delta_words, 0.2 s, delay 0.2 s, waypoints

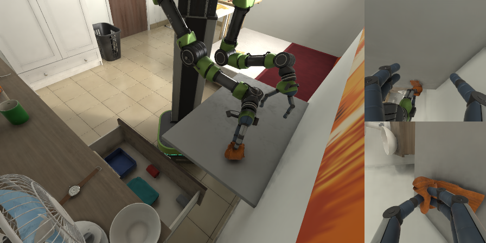R 258 577 420, -30 65 -70, 25 76 60, 3, tips 0 -9 145, 12 11 146, -12 11 146. L 485 566 636, -36 81 -47, 78 -2 -62, 100, tips 0 59 145, 12 -58 146, -12 -58 147. Base. Camera 1487, 5 73 68, 100 -7 0

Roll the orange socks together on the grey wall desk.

R right 7 down 8 away 13 tipnear 1 cw 2 tipleft 1 close 3t500505498i500497499m500496499 L right 0 tipaway 0 open 1t500500500i500500500m500500499 B500500501
